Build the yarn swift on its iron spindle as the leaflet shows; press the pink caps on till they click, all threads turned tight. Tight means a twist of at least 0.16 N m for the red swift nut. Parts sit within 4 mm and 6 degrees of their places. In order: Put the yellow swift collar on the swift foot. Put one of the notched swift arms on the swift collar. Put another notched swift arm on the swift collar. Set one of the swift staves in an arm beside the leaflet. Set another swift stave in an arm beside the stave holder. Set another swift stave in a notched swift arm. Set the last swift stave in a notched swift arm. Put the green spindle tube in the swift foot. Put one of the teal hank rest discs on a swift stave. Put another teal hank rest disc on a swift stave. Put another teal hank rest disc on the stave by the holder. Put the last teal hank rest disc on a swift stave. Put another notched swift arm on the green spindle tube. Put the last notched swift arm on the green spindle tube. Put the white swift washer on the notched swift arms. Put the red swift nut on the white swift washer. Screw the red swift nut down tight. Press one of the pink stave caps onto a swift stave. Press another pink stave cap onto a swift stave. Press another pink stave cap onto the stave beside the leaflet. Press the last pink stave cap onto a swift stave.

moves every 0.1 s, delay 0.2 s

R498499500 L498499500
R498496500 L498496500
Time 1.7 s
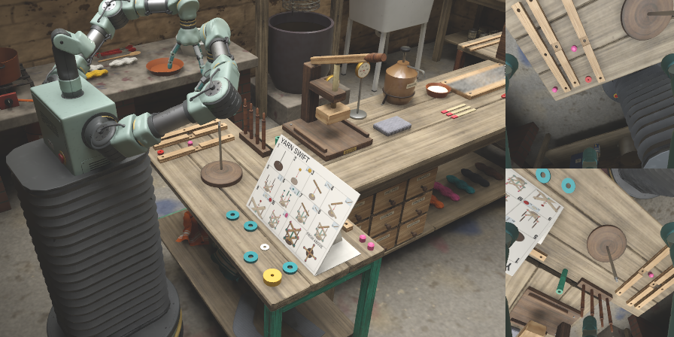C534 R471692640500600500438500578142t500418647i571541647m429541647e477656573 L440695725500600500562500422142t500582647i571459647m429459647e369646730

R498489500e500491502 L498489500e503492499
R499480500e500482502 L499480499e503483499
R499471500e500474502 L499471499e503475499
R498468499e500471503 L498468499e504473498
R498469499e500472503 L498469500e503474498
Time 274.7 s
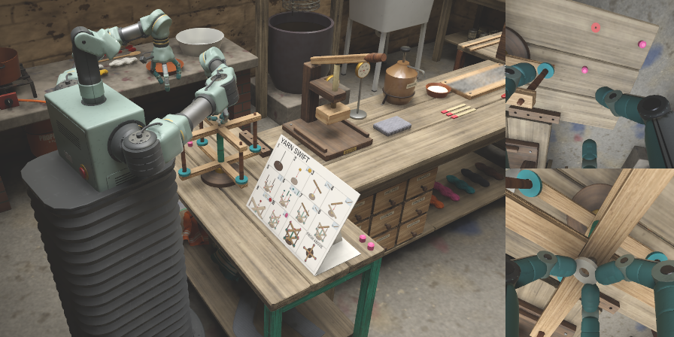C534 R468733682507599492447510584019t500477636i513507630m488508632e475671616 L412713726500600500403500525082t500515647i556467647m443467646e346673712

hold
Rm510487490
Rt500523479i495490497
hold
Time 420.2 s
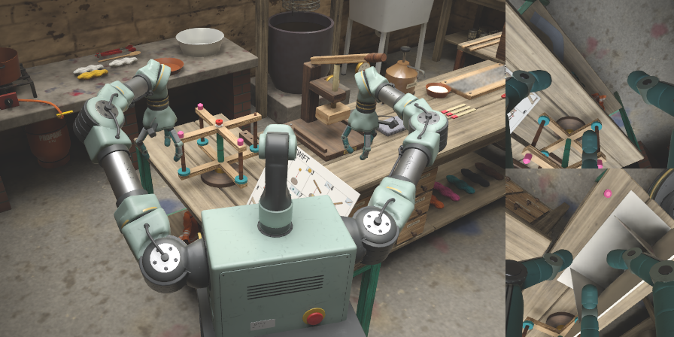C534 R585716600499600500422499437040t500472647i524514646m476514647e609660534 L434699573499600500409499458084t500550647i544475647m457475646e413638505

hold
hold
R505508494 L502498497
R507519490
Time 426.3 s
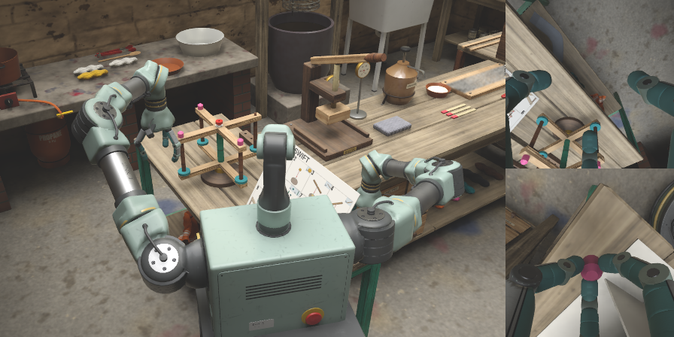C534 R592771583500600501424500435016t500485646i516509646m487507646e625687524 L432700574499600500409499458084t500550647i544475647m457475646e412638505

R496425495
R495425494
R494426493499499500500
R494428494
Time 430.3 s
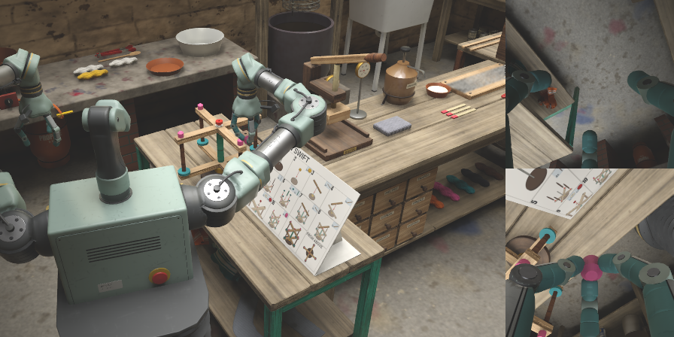C534 R493710618500600500433500426016t500485646i516509646m487507646e534661567 L337699596499600500414499449084t500550647i544475647m457475646e324639529

B547480534
B548479535
B548479535
B547480535
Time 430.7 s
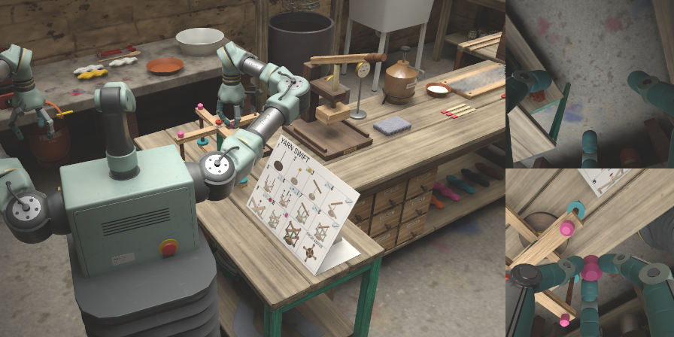C534 R479711646500600500441500420016t500485646i516509646m487507646e526661598 L326700609499600500420499441084t500550647i544475647m457475646e320638539

B544482533
B539484529
B533486524
B525488519
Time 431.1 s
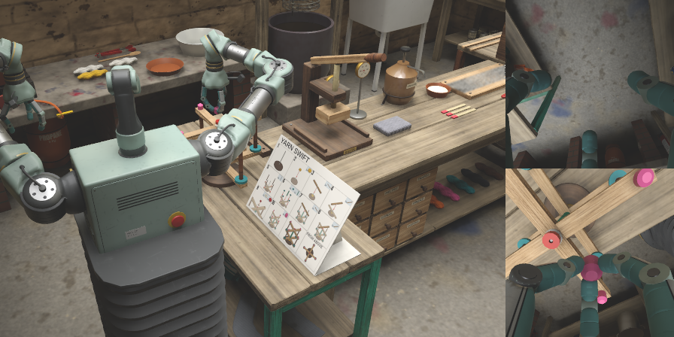C534 R463711672500600500449500414016t500485646i516509646m487507646e515661628 L315700620499600500426499433084t500550647i544475647m457475646e315638548

B517492513
B509496507
hold
hold
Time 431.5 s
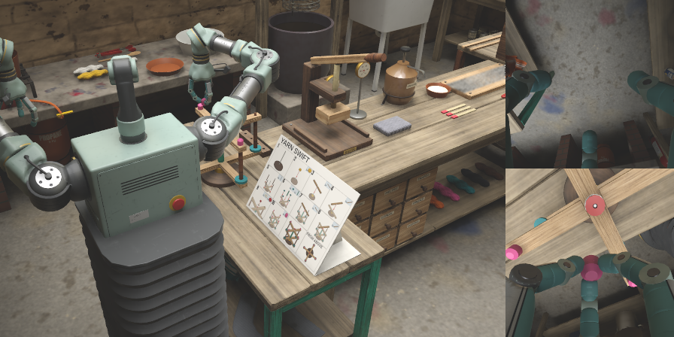C534 R454711684500600500454500411016t500485646i516509646m487507646e510661640 L308700624499600500430499429084t500550647i544475647m457475646e313637552

Ri487492493m513494493
hold
hold
hold
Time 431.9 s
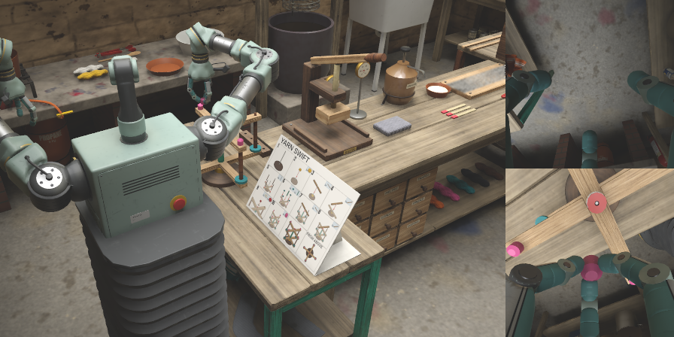C534 R453710683500600500454500411016t500485646i516509646m487508646e509661640 L308699623499600500430500429084t500550647i544475647m457475646e313638552

hold
hold
hold
hold
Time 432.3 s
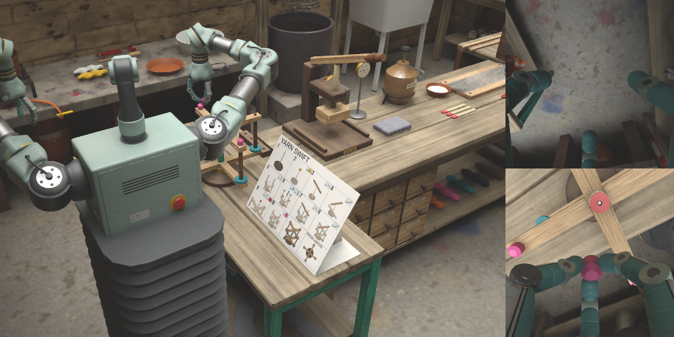C534 R453711684500600500454500411016t500485646i516509646m487508646e509661641 L308700624499600500430499429084t500550647i544475647m457475646e313638553

hold
hold
R508497502
R518495506
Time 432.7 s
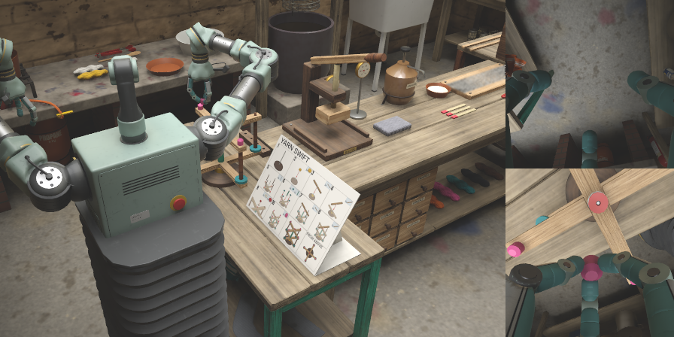C534 R453711684500600500454500411016t500485646i516509646m487508646e509661641 L308700624499600500430499429084t500550647i544475647m457475646e313638553

R531495511
R540496514
R550499518
R557502521
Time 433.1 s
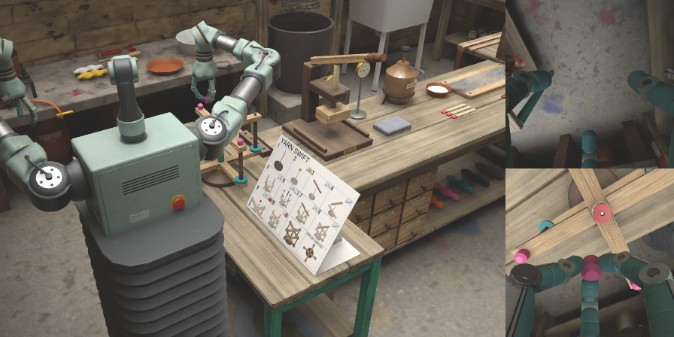C534 R460710687500600500454500411016t500485646i516509646m487508646e513661638 L308700624499600500430499429084t500550647i544475647m457475646e313638553

R561509523500500500500
R561514522
R557521520500501500500
R552525517
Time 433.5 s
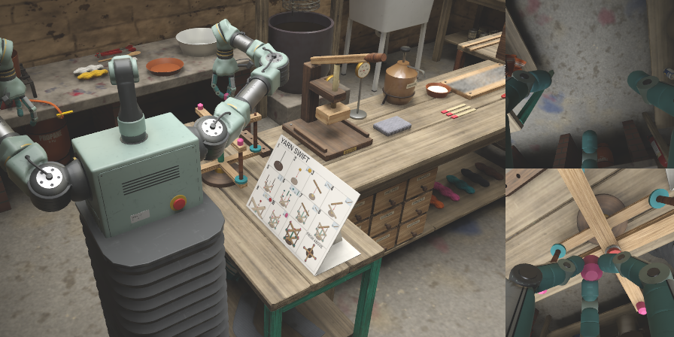C534 R480712694500600499454499411016t500485646i516509646m487508646e519663635 L308700624499600500430499429084t500550647i544475647m457475646e313638553

R542527514
R532526510
R520523505
R510519502
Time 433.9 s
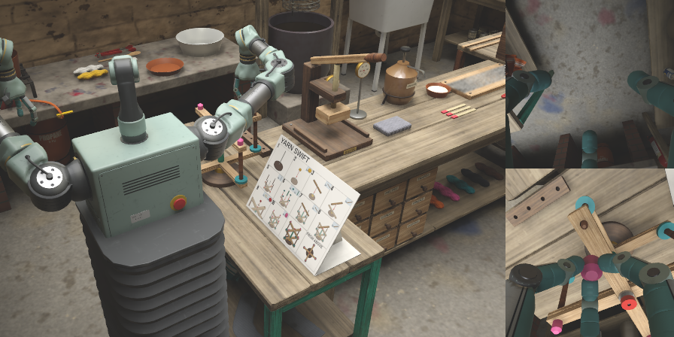C534 R498721701499600499453499412016t500485646i516509646m487508646e522668634 L308700624499600500430499429084t500550647i544475647m457475646e313638553

R504511500
hold
hold
hold
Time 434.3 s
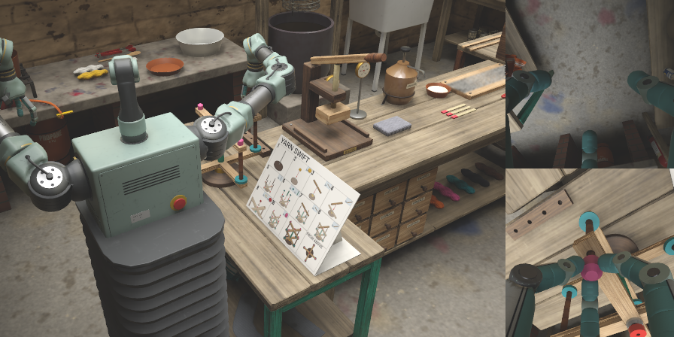C534 R502728702500600499453499412016t500485646i516509646m487508646e522670634 L308700624499600500430499429084t500550647i544475647m457475646e313638553

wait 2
R499500497t501517490i477488485m521487486
R499502497t501526483i467482474m531481474
R499503497501500501500t501528482i466480472m533480472
R499504497t501527482m534481471
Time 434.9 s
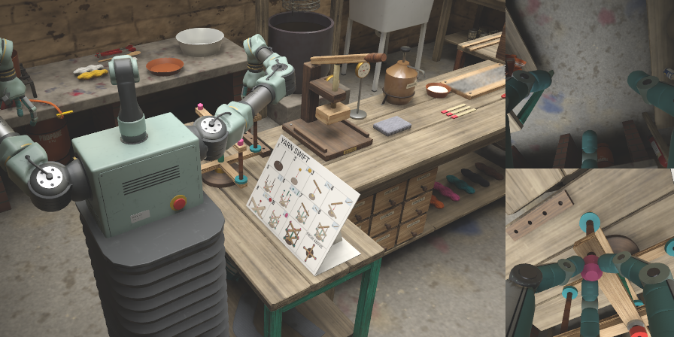C534 R502728702500600499453499412015t500486646i515509646m487507646e522671634 L308700624499600500430499429084t500550647i544475647m457475646e313638553

R499504497
R499504498
R499505498
R499505499
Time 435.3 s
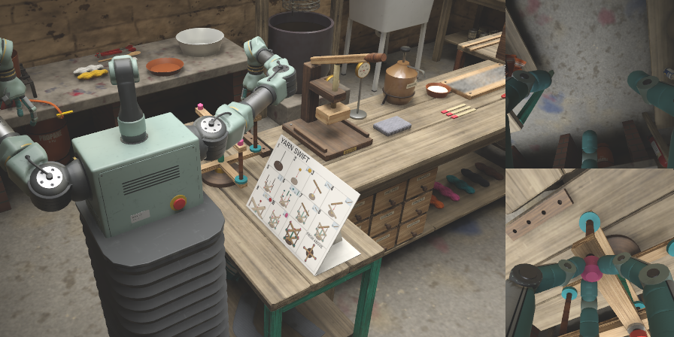C534 R502730702499600500453499412014t500487645i515509645m487507646e523672634 L308700624499600500430499429084t500550647i544475647m457475646e313638553

R500505498
R500504498
R500504498
R499505498
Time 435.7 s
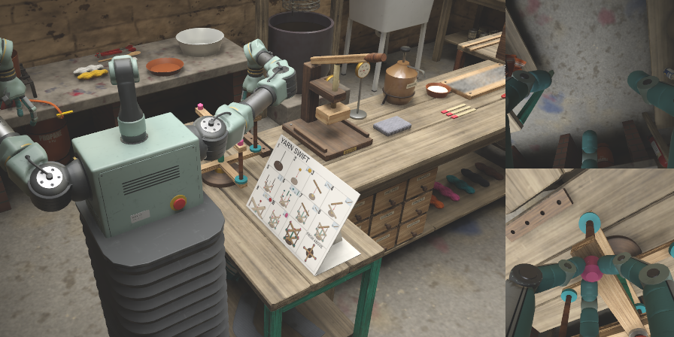C534 R502733702499600500453499412014t500487645i515509645m487507646e523673634 L308700624499600500430499429084t500550647i544475647m457475646e313638553

R499506498
R499506498
R500506498
R500506498
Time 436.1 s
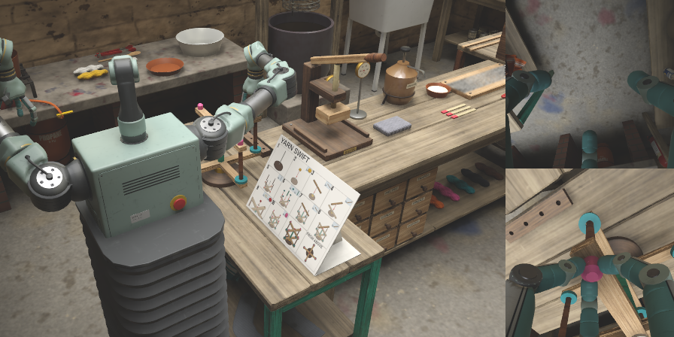C534 R501735702499600500453500412014t500487645i515509645m487507646e523674634 L308700624499600500430499429084t500550647i544475647m457475646e313638553

R500507498t501526483i467479472m535482471
R500510498
R500511499
R500512499
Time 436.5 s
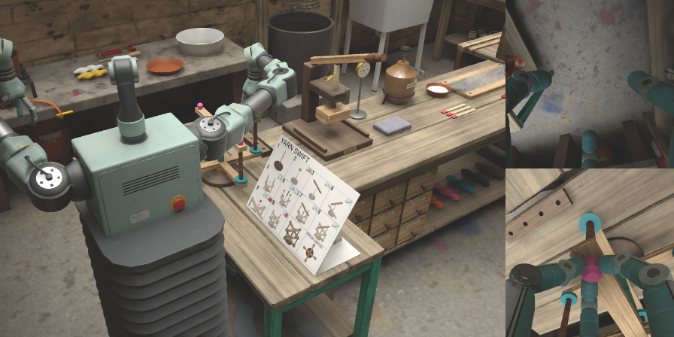C534 R501736702498600501453500412014t500487645i515509645m487507646e523674634 L308699623499600500430500429084t500550647i544475647m457475646e313638553

R500499499500500500500t500527482i467481474m533481472
hold
hold
hold
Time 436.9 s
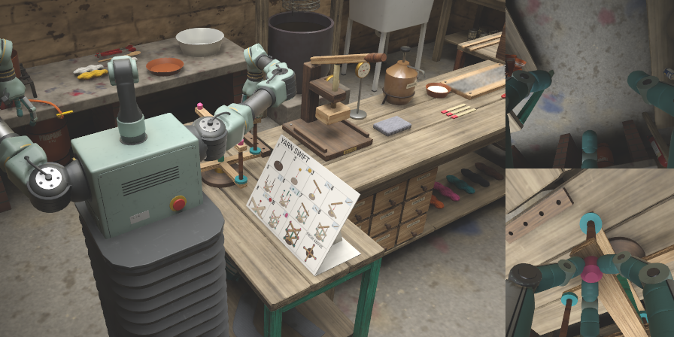C534 R501736702498600501453500412014t500486645i515508645m487507645e523674634 L308700623499600500430500429084t500550647i544475647m457475646e313638553

hold
hold
R501499497
R501496497
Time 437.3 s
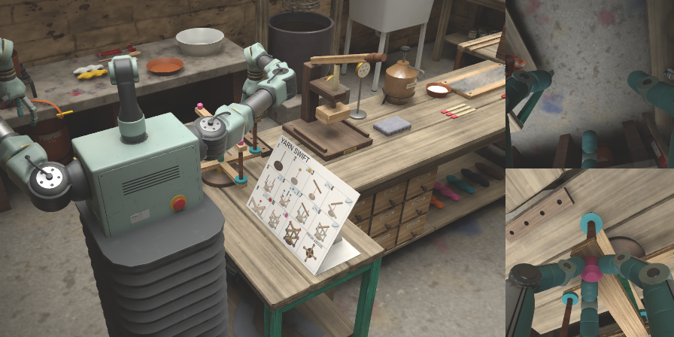C534 R501736702498600501453500412014t500486645i515508645m487507645e523674634 L308700624499600500430499429084t500550647i544475647m457475646e313638553

R501494498
R500493498
R500493498
hold
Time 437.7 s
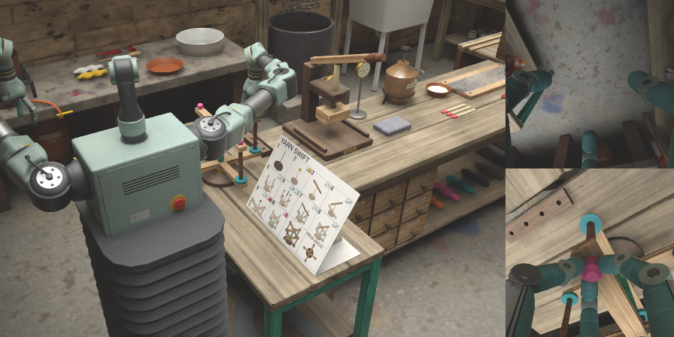C534 R502735702498600501453500412014t500486645i515509645m487507645e524674634 L308700624499600500430499429084t500550647i544475647m457475646e313638553

hold
hold
hold
Rt500515492i481489489m519490488
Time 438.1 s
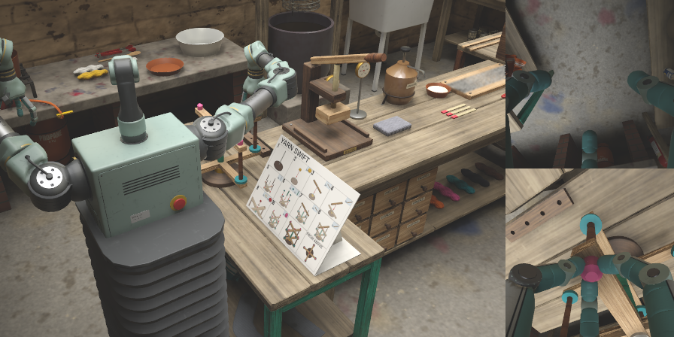C534 R502734702498600501453500412014t500486645i515509645m487507645e524673634 L308700624499600500430499429084t500550647i544475647m457475646e313638553

Rt500501500i499500500m501500500
Rt500499500i501500500m499500500
Rt500497500i502501500m498501500
Rt500497499i502501499m498501499
Rt500491500i507504500m493504500
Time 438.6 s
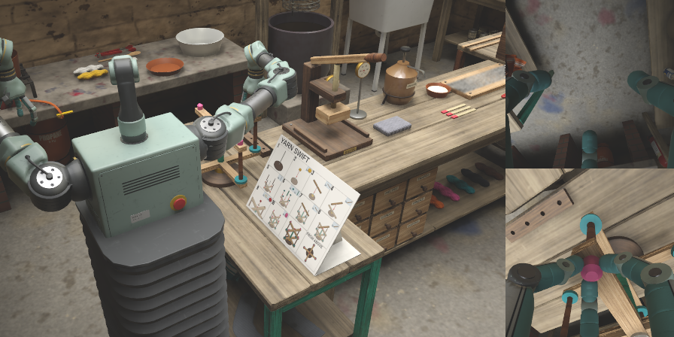C534 R502734702498600501453500412020t500484646i517510646m485508646e524673634 L308700624499600500430499429084t500550647i544475647m457475646e313638553

Rt500490500i508505500m491505500
Rt500492501i505503501m493504501
hold
hold
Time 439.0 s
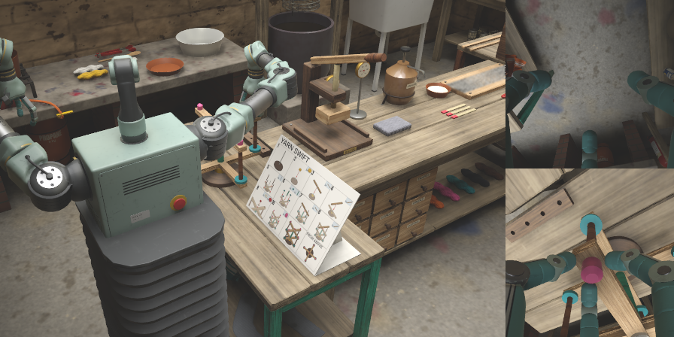C534 R502734702498600501453500412037t500474646i524514646m477513646e524673634 L308700624499600500430499429084t500550647i544475647m457475646e313638553

Rm499501500
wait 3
R499488498t500491500i508504500m493504500
R499479498t500483500i515508500m486509500
R495471497t500480500i518510500m483510500
R490468494
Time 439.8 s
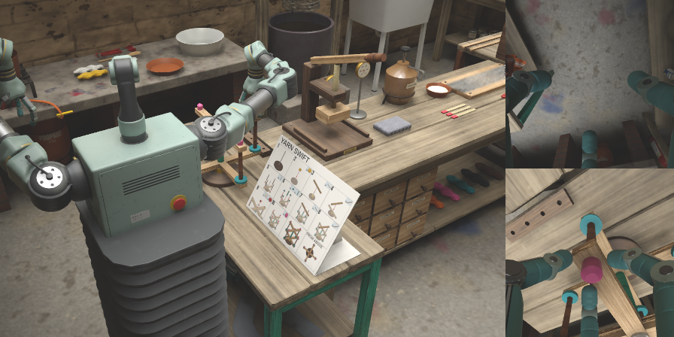C534 R502732702498600501453500412049t500467647i528516646m472516647e524672634 L308700624499600500430499429084t500550647i544475647m457475646e313638553

R479463490m493504500
R469459486
R457456481
R448457477
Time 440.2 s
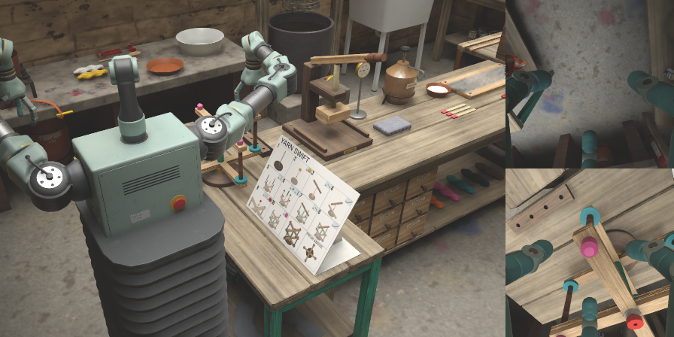C534 R497721701498600501453500412082t500451647i543525646m458524647e523668634 L308700624499600500430499429084t500550647i544475647m457475646e313638553

R441461474
R439467472
R443475473
R449482476499500500500
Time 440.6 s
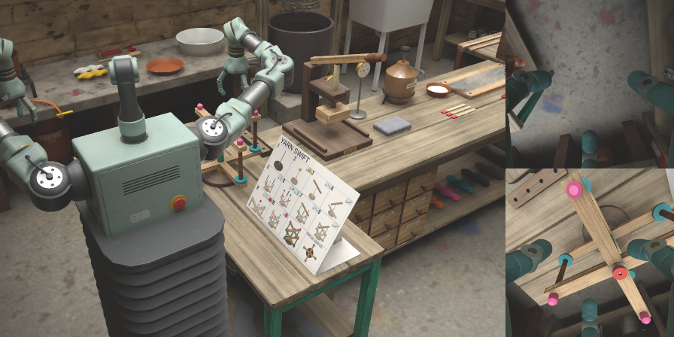C534 R479707693499600501453501412083t500450647i543525646m457525647e518661635 L308700624499600500430499429084t500550647i544475647m457475646e313638553

R460488481
R470493486
R483496491
hold
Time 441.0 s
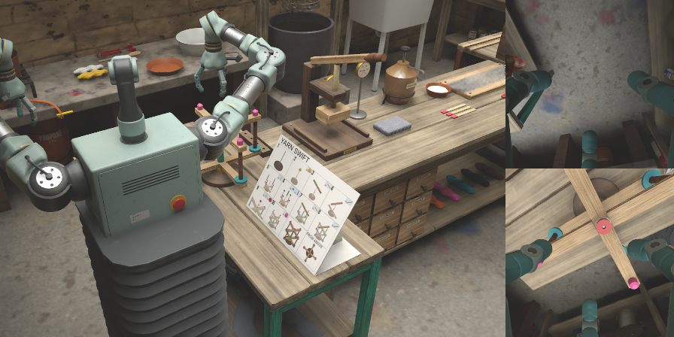C534 R462701686499600501453500412083t500450647i543525646m457525647e512658638 L308700624499600500430499429084t500550647i544475647m457475646e313638553

R498498497
hold
hold
hold
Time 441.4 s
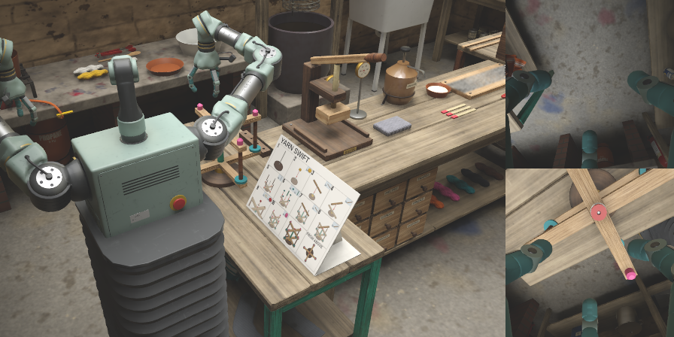C534 R459701684499600500453500412083t500450647i543525646m457525647e511658639 L308700624499600500430499429084t500550647i544475647m457475646e313638553

hold
hold
hold
hold
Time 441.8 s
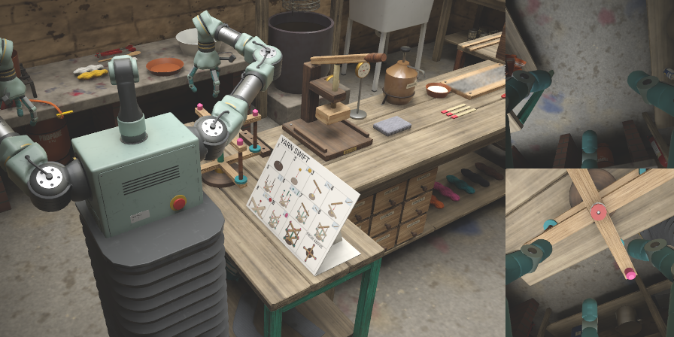C534 R459701684499600500453500412083t500450647i543525646m457525647e511658639 L308700624499600500430499429084t500550647i544475647m457475646e313638553

hold
hold
hold
hold
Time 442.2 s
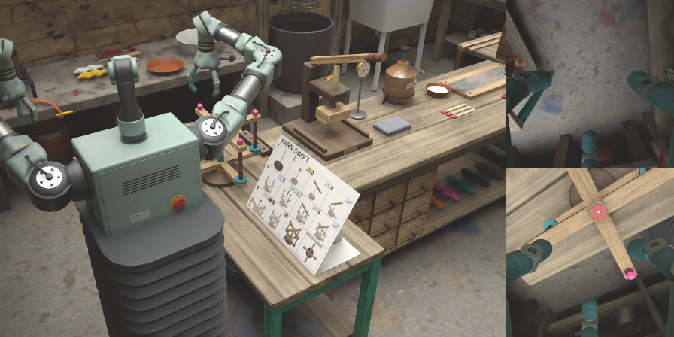C534 R459701685499600500453500412083t500450647i543525646m457525647e511658639 L308700624499600500430499429084t500550647i544475647m457475646e313638553

done
